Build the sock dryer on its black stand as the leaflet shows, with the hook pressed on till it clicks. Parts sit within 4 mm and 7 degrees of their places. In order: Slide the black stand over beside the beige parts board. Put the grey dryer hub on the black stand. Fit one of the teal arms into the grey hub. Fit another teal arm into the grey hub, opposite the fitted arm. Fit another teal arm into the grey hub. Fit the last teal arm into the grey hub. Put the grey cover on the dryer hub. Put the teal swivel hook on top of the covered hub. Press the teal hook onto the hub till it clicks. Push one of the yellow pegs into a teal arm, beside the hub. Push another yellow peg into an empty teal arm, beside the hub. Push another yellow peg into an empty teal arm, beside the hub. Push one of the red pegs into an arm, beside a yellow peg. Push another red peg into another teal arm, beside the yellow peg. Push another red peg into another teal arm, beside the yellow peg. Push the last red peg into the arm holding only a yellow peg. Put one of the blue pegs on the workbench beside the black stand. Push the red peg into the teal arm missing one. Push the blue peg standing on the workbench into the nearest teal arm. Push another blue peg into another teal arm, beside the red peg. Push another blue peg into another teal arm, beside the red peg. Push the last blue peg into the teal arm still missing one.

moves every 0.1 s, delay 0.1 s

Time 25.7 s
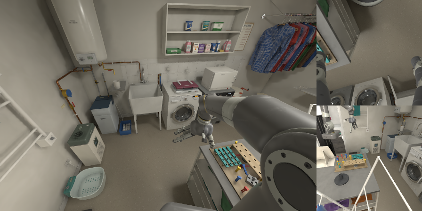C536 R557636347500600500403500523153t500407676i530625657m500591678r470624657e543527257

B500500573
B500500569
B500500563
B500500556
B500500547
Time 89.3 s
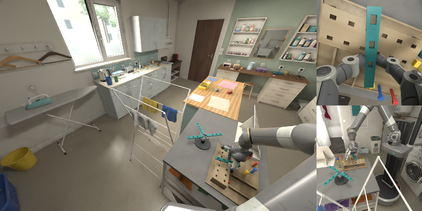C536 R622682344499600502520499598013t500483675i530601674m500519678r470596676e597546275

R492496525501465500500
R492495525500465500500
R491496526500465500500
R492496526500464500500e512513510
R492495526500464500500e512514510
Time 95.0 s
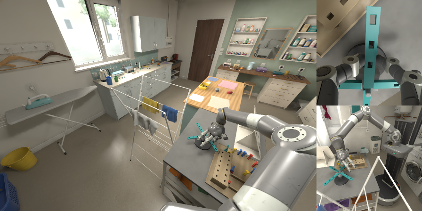C536 R609685384494600494401493486013t500482675i530601674m500518677r470594676e611572300

hold
hold
hold
hold
R499503500498501499500
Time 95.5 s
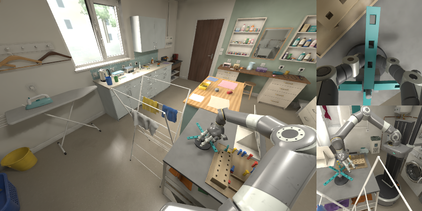C536 R609686384494600494401493486013t500482675i530601674m500518677r470594676e612573300

R499506501496501498500
R500508502497500499500
R500508501
R501505499
Rt500521491m500463480
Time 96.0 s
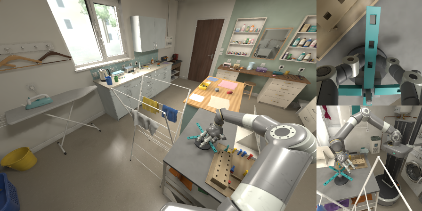C536 R609690385495599490401494486013t500482675i530601674m500518677r470594676e611575304

Rt500507497m500486495
Rt500499500m500501500
Rt500498500m500502500
Rt500497500m500503500
Rt500497500m500502500
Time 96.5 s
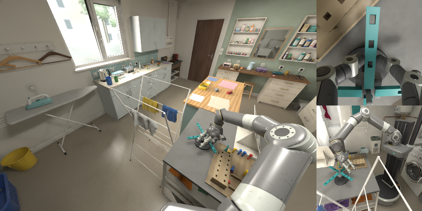C536 R609690384495599490401494486018t500480676i530601674m500521678r470594676e611575304

Rt500496500i500501499m500502500r500502499
Ri500508495m500501500r500510495
Rt500497500i500514491r500519489
Ri500515490r500520488
Ri500513491r500514491
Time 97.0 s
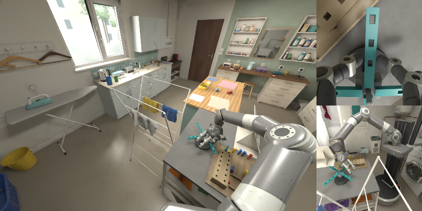C536 R609690384495599490401494486025t500475676i530611668m500523678r470608669e611575304

Ri500510492r500510493
Rr500508494
Ri500504496r500506495
Rr500504497
R500499500t500496500i500502498m500504500
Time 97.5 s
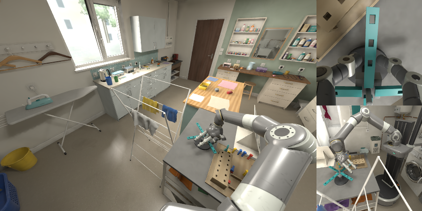C536 R609690384495599490401494486025t500475676i530622659m500523678r470623658e611575304

R500490500500501501500t500487500m500513500
R501482498499502504500t500480500m500520500e504498492
R504483488499504509500i500504496m500516500
R506489477500506514500t500490500
R510493462500508520500
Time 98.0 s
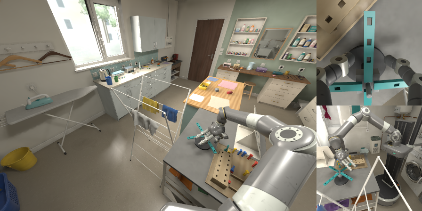C536 R610683379483598490402482492063t500456676i530622660m500542678r470625657e615574296

R513495450501510525500i500504496
R515496445502512528500
R514497444503512529500e532525437
R513498444504512529500e528530435
R513498442505512529500e522532434
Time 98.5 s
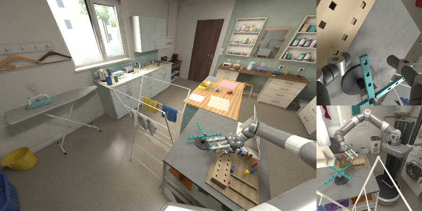C536 R616680354441581501420441508065t500455676i530622660m500543678r470625657e632584264

R513497443506512528500e516534437
R511498447506511526500e510535442
R508501458506509521500
R506504469505506516500
R503508481502503510500
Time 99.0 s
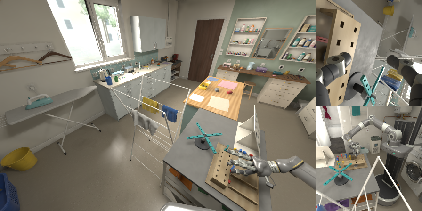C536 R622679327415546524455411512065t500455676i530622660m500543678r470625657e636600235

R501511492
R499507498
R499502500
hold
hold
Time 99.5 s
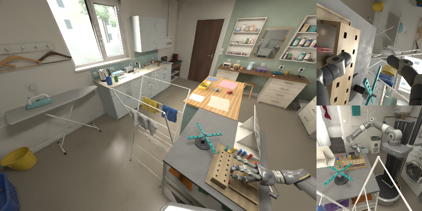C536 R622682323412541526461409512065t500455676i530622660m500543678r470625657e637603234

R500508500
R500517499
R500521500
R501522500
R501522500
